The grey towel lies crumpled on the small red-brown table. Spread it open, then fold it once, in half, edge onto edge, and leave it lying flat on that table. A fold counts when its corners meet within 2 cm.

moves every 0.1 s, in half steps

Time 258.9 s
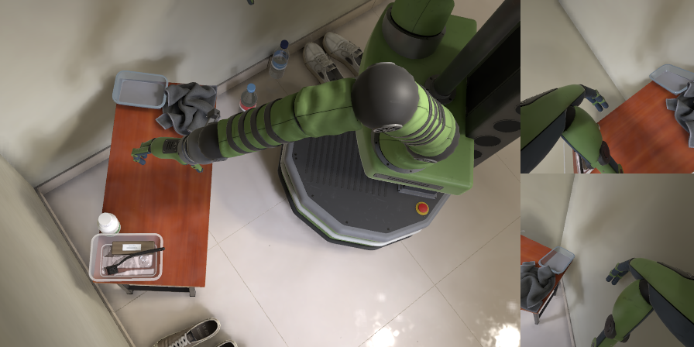C570 R510781477500600500401500517118t515472641i523610644m506610644e603658468 L481793361500600500599500483118t515527641i523390644m506390644e569667345

R502498501t500501500 L502498501m500501500
R503502499499498502500t500506502i500494500m500494500 L505500504t500495502i500506500m500506500
R506508494498496506500t500511502i500488500m500488500 L508504509500502500500t500489502i500512500m500512500
R509520484499492510500t500511504i500488500m500488500 L515510518t500489501i500512500m500512500
R514534475497486516500t500512501i500488500m500488500 L525518527499504497500t500492503i500512500m500512500
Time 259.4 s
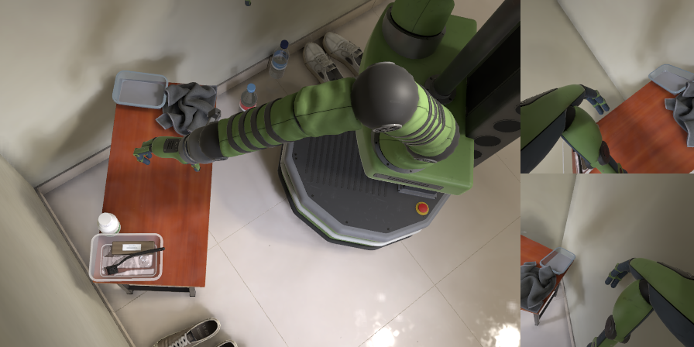C570 R511782476498600500401498515102t515482644i523599644m506599644e603658469 L481794362500600500599500483101t515517643i523401644m506401644e569667345

R515546467497482522500t500509499i500488500m500488500 L533526536499506497500t500489500i500512500m500512500
R518554464496478526500t500505498i500488500m500488500 L539530542499508496500t500486501i500512500m500512500
R520556458495476528500t500505500i500488500m500488500 L540532547499508497500i500512500m500512500
R522556457495476528500t500506501i500488500m500488500 L541534547499508496500t500497500i500512500m500512500
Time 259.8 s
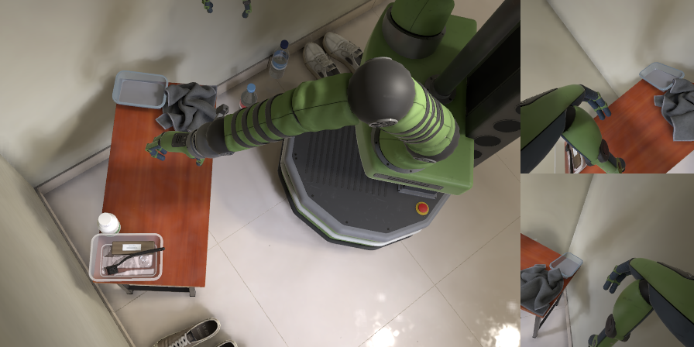C570 R512789470486599498401486505079t515490646i523583644m506584644e598659471 L487799368502600500598498479074t515505647i523416644m506416644e568668348

R522558457495476528500i500488500m500488500 L541534547499508496500t500497497i500512500m500512500
R522558457493476527500t500507499i500488500m500488500 L540534545499508496500t500496498i500512500m500512500
R521558456493476527500t500507501i500488500m500488500 L541534547499508497500t500495500i500512500m500512500
R520558458493476529500t500510502i500495500m500495500 L540534545499508497500t500490502i500505500m500505500
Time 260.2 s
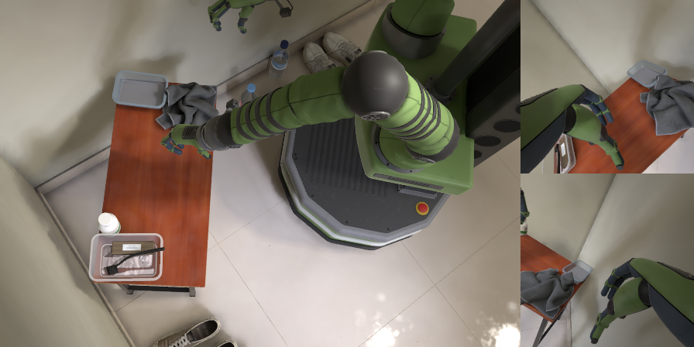C570 R514798463473596493404472493054t515499645i523568644m506568644e590665471 L493804375504600499597496475054t515501645i523432644m506432644e566668351

R520560458493476529500t500512502i500496500m500495500 L541534547499508497500t500488502i500505500m500505500
R520560458495476530500t500511501 L541534547499508496500t500488501
R520560458495476528500t500511500 L541534547499508496500t500489501
R520560458495476528500t499500500i500498500e416596460 L542534545499508496500t500501500i500502500
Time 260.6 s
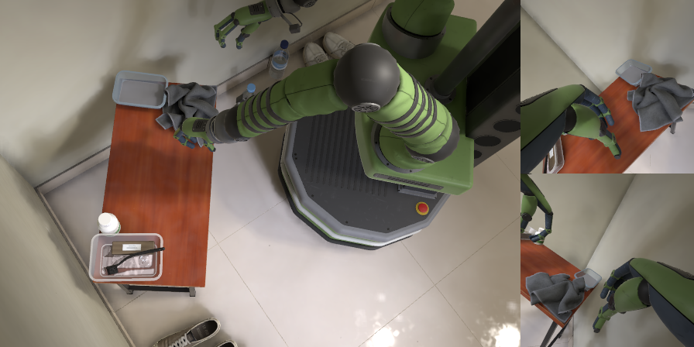C570 R516806457461591486410459483037t515511647i523564644m506564644e577676467 L498809381505600498596494472036t515488646i523437644m506437644e563670355

R520560458495476528500t500505501i499495499m500497499e418604461 L540534545499508496500t500497501i500504499m500502499
R520560458495474528500t500504500i500500499m500500499e422612462 L542534545499508496500t500498500i500500499m500501500
R519560460495476528500t500506500i500498499m500499499e427616466 L540534545499508496500i500499500
R519560460493476527500t500511500i500495498m500498499e432620469 L540534547499508497500t500497499m500499500
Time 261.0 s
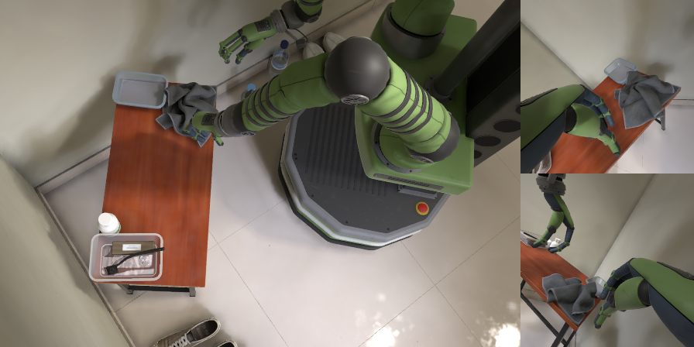C570 R518815450451584479420446473029t515517647i523561643m506562643e565691461 L504814387508600498594492468031t515485647i523439643m506438644e560672359

R514558463494478525500t500501500i500501501m500501501 L534534543499508497500t500496500
R506556468494480523500i500504501 L523532539499506497500t500495500i499503499m500501499
R491550476496486518500 L503532528499506497500t500489501i499507498m500504499
R477542486496490511500 L485530520t499500500i500499501m500500501
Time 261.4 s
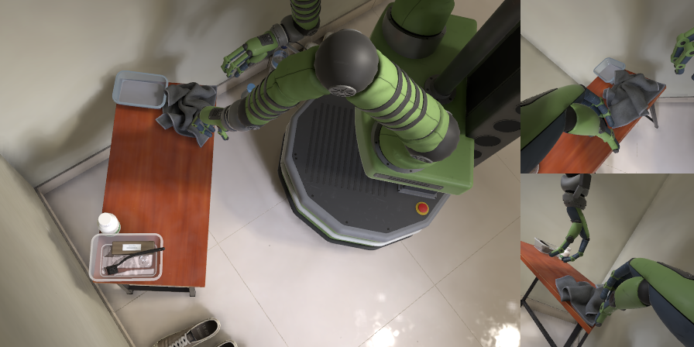C570 R519825444442576470432435466028t515520647i523563643m506563644e557708457 L509820394509599496593490464023t515478647i522441643m506439643e556675364

R465534493t500499500 L469530511i501496501m500498501
R458530499 L461528504t500505499
R462524500 L462524500
R470520501 L470518501
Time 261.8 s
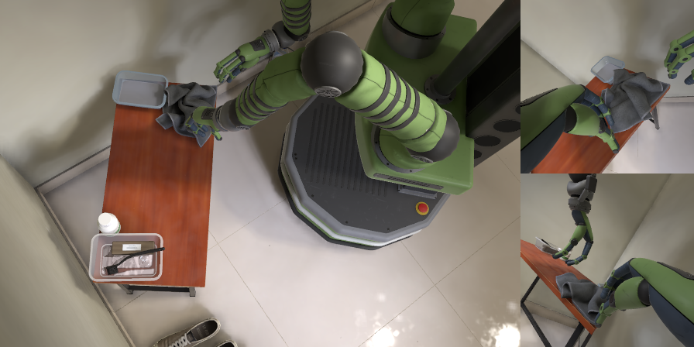C570 R513830443441574468435433465029t515519647i523563643m506563644e554714458 L504825396510599496592490463028t515480647i523437644m506437644e552679366

R481512500 L480510502
hold
hold
L500500500
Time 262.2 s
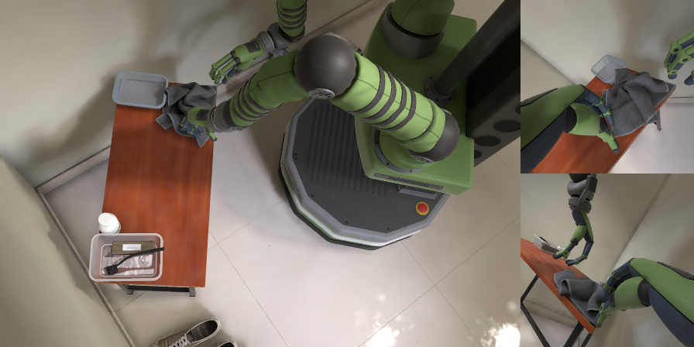C570 R511832443441574468435433465029t515519647i523563643m506563644e554716458 L501827396510599496592490463028t515480647i523437644m506437644e550681366

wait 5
R501496503 L502496501
hold
hold
L502496501
hold
hold
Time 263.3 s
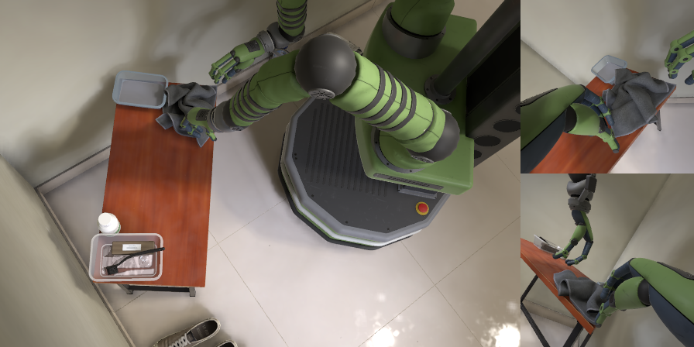C570 R511831443441574468435433465029t515519647i523563643m506563644e554716458 L501827396510599496592490463028t515480647i523437644m506437644e550681366

L502498501
R502500501 L502502501
R500512500 L500512500
R498526499e493530489 L498526499
R494544498e488548492 L494544500
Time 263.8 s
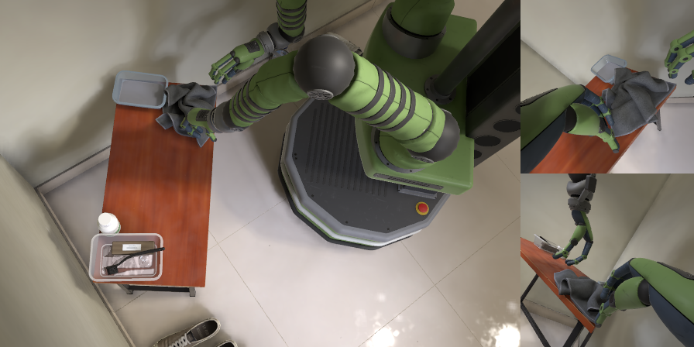C570 R511833443441574468435433465029t515519647i523563643m506563644e553717458 L501828396510599496592490463028t515480647i523437644m506437644e549682366

R492554499 L494554500
R494554500 L494554500
R497546501 L496546499
R500534500 L500534500
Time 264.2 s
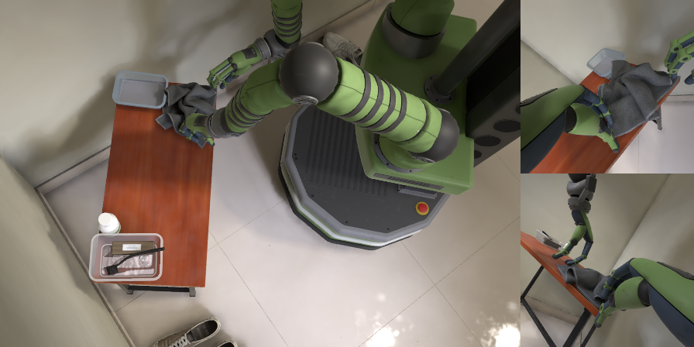C570 R509840443441574468434433465029t515519647i523563643m506563644e551725458 L500835396510599496592489463028t515480647i523437644m506437644e544689366

R502524501 L500524500
hold
hold
R500502500
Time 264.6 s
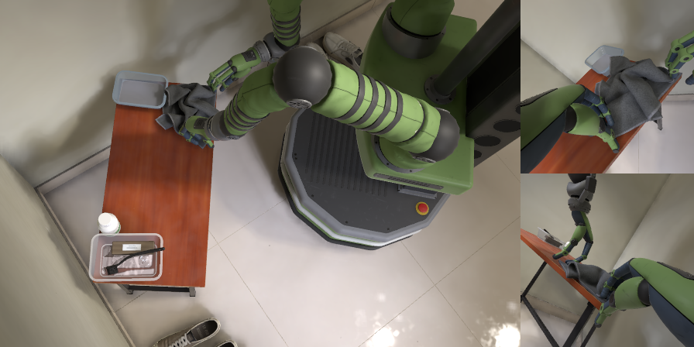C570 R510844443441574468435433465030t515519647i523564644m506563644e550728458 L500839395509599496592490463027t515480647i523438643m506437644e542692366

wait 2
Ri500498501
R502500501502502501500 L504500501500498500500
R504500499502506501500 L510500501500494500500i500499501
R507500498502510501500 L518500502501488503500
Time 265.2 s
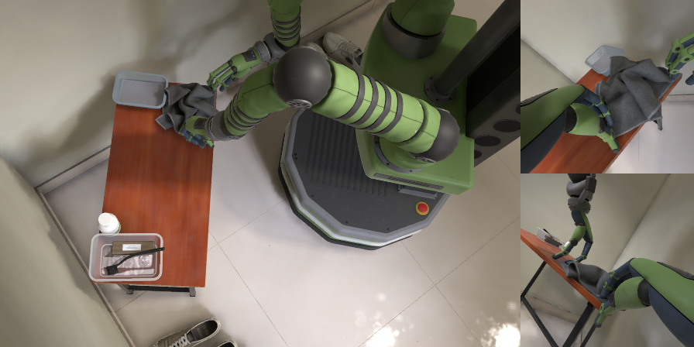C570 R509844443440574468435432466030t515519647i523564645m506563644e550729458 L500839396509600497593490464027t515480647i523438643m506437644e542692366

R508500494500514500500i500498499 L529502501503484511500
R511500493500518500500i500497499 L535504501505482523500
R511500493500518500500 L540506500508482534500
R512500495500516500500i500497499 L538508500512484542500
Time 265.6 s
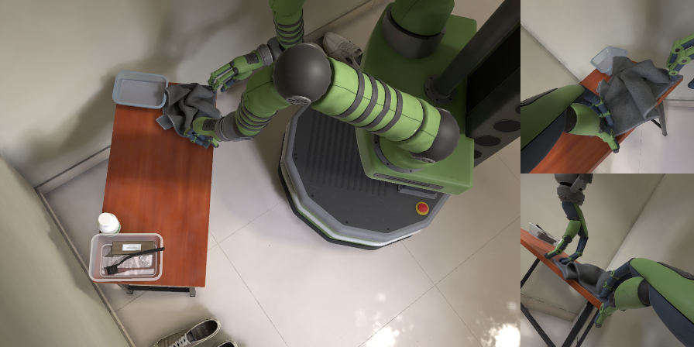C570 R510844442438573473432432471030t515519647i523564644m506563644e550728457 L504840396501600500596499472028t515480647i523437644m506437644e542692368

R509500497500514500500 L536510499512484546500i499500500
R509500497500512500500i500498499 L534510500511486550500
R508500496500512500500 L534512500510486552500i500501500
R508500496500512500500 L533512502510488552500
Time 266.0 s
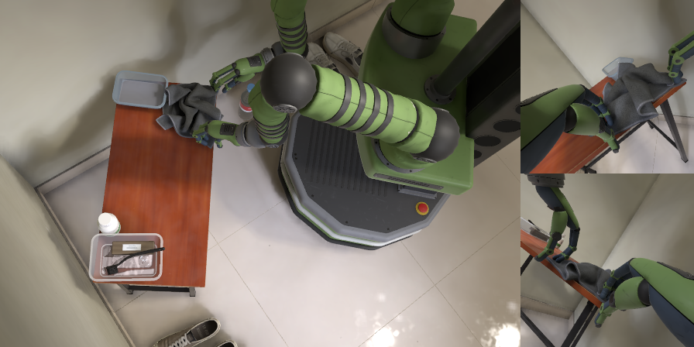C570 R511844442436574477431432475029t515519647i523562643m506563644e551729457 L507841396479598504595521479028t515480647i522437644m506437644e536701368

R508500496500512500500 L531512502510488552500
R508500496499512502500 L529514501509488551500
R508500496499512502500i499500500 L529514501508486553500i500501500m500501500
R508500496499512502500 L527514502507486551500
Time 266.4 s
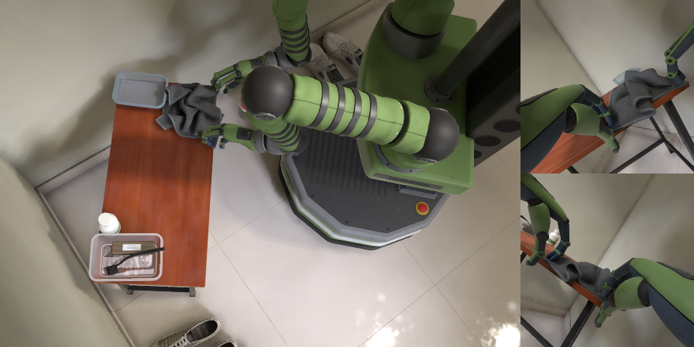C570 R512844442434573481429432481029t515519647i523562643m506564644e551729456 L510843396451587507586550488028t515480647i523437644m506437644e530720372

R505498497500510500500 L524512504504488546500
R505498497500508500500 L520510502503492537500i500501499
Ri501500500m500499499
Ri501501500 L508502501i500501499m501501499
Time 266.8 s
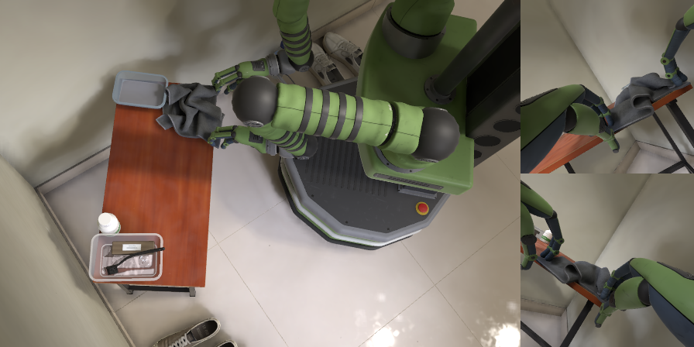C570 R513844441433573485429432484029t515519647i523562643m506563644e551729456 L512844397434574506574567493027t515480647i523438644m506437644e527737377

hold
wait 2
Li500499500
Rt500503500i500497501m500497501 Lt500496500i500502501m499503501
Rt500504500i500496501m500496501 Lt500495500i500504501m499504501
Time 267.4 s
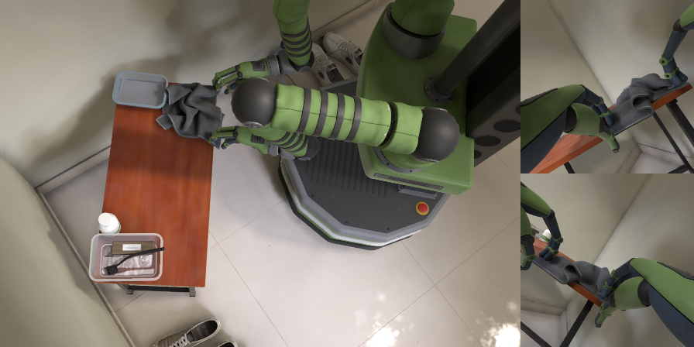C570 R513844441433573485429432484028t515519647i523563644m506563644e551730456 L512844397432573506573568494026t515479647i523438644m507439643e527739377

Rt500504500i500495500m500495500 Lt500495500i500505500m499505500
Rt500504499i500493499m500494499 Lt500495500i500506500m500506500
Rt500504499i500493499m500494499 Lt500495500i500506500m500506500
Rt500505500i499494500m500499500 Lt500496500i500507500m500505500
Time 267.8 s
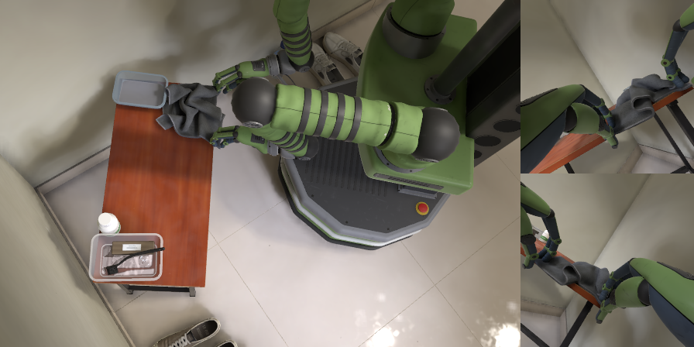C570 R513844441433573485429431484019t515524646i524558644m506560644e551729456 L512843397432573506573569494016t515473647i523442645m506443644e527739377

Rt500505499i499493499m500500499 Lt500496500i500503499m500506500
Rt500505499i499498499 Lt500496499m500506499
Rt500505500 Lm500506499
Rt499505499 Lt500496499m500506499
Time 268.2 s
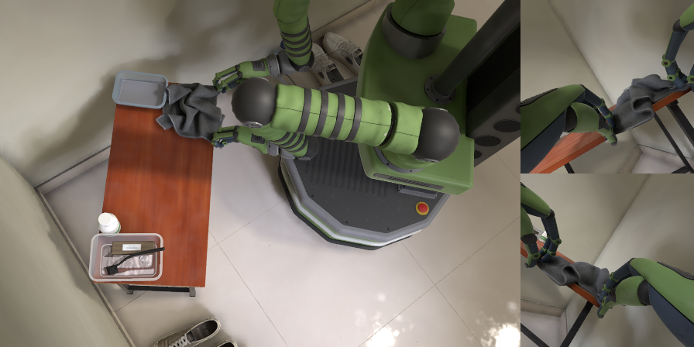C570 R513843441433573485429431484010t516533646i523557645m506560644e551729456 L512843397432573506572569494006t515468646i524444644m506450644e527739377

Rt499505499 Lt500495500m500505500
Lt499495499m500501499
Rt500505499i500498499 Lt500495500i499505498m500503498
Rt500504500i499495499m500498500 Lt500488499i498509497m500505497
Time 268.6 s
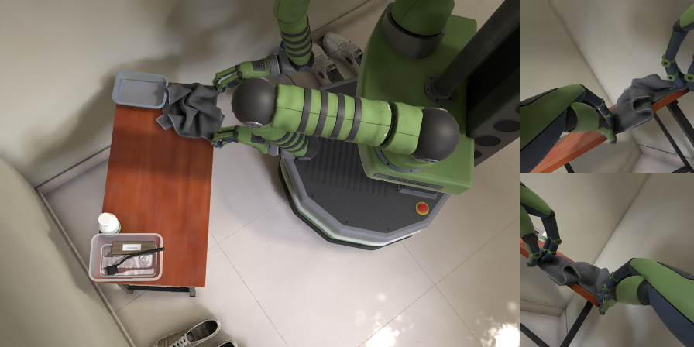C570 R513844441433573485429431484004t515539645i523557644m506560644e551729456 L512843397432573506573569494004t515466646i524444644m506450644e527739377

Rt501511499i499490497m500495499 Lt501481498i497513495m499508496
Rt502517498i498486495m500493498
Rt501517497i498486494m500493497 Lt501481498
R500502500 L500496500
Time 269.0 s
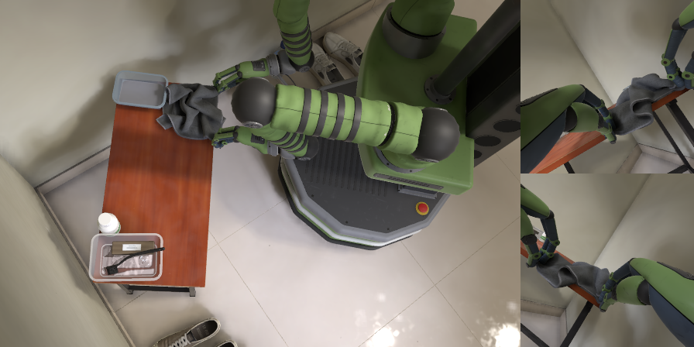C570 R513843441433573485429431484000t515544645i524555644m506559644e551729456 L512844397432573506573568494001t515465646i522448643m505450644e527739377

R500500500i497487495 L497496501
R498498499 L497494501
R498496499m499493498 L496494501
R496494499 L496492501m500508496
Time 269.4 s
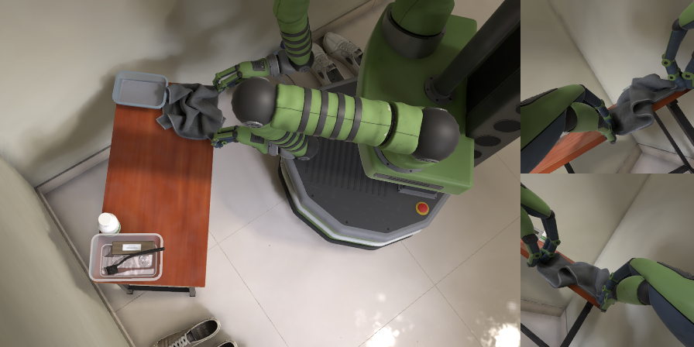C570 R513843441433573485429431484000t514544645i523554644m506558643e551729456 L512843397432573506573568494001t515465646i522448643m505451644e527738377

R496494501 L496492501
R496492501t503516497 L496492501
R496492501 L496492501
R496492499t503517497 L496492501
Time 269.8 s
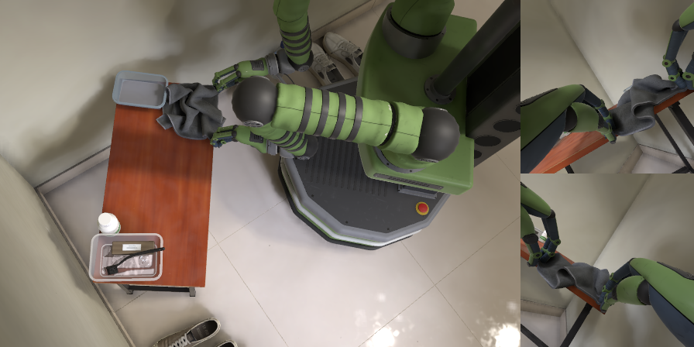C570 R512843441433573485429432484000t514543645i523553644m506556643e551728456 L511842397432573506573568494001t515465646i522448643m506451644e527737377

R496492499i498488495 L496492501
R496492499 L497492501
L497494501
R498494499
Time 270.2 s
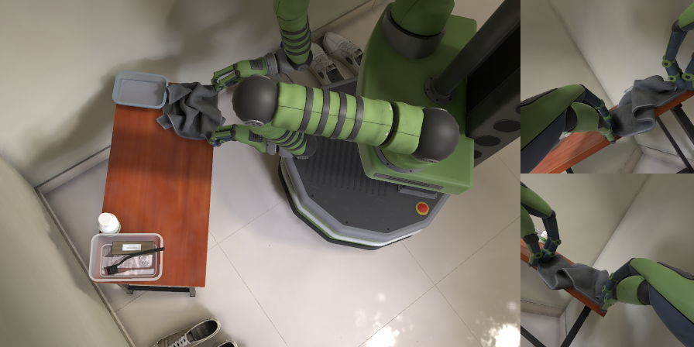C570 R511842441433573485429432484000t514543645i523553644m505556643e551727456 L510841397432573506573568494001t515465646i522448643m506450644e527735376

hold
hold
hold
L502498501
R502494501501500496500 L502494501499500496500
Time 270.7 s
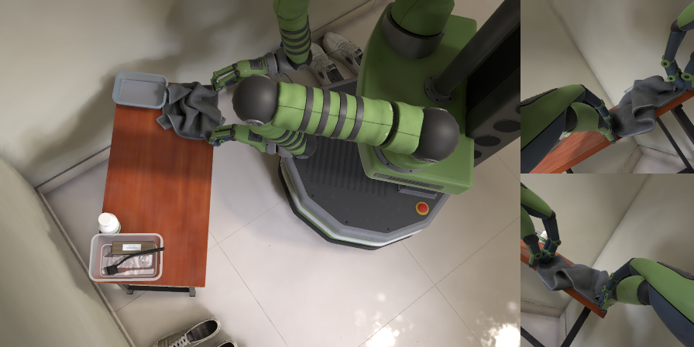C570 R511841441433573485429432484000t514543645i523553644m505556643e551726456 L510841397432573506573568494001t515465646i522448643m506450644e527735376

R503490499503500490500 L503488499499500489500
R503478497504500480500e517438499 L501478496498500480500
R504470495507500471500 L502468494497500472500
R504462495508500463500 L502462492497500463500
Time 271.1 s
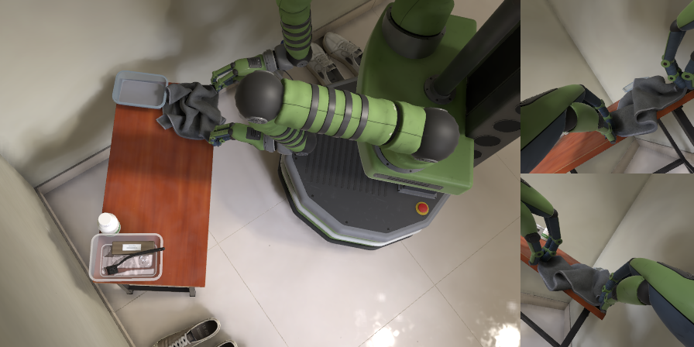C570 R512839440441580487422440483000t514543645i523553644m505555643e553719456 L510839396440580505580560493001t515465646i522448643m506451644e528728375

R504458493509500459500 L505458491497500459500
R504456495510500457500t503516497m500497499 L505456491498498455500
R504456493510500457500i498487495 L503456490496500454500
R504458493510500457500t503516497 L503458490496500454500
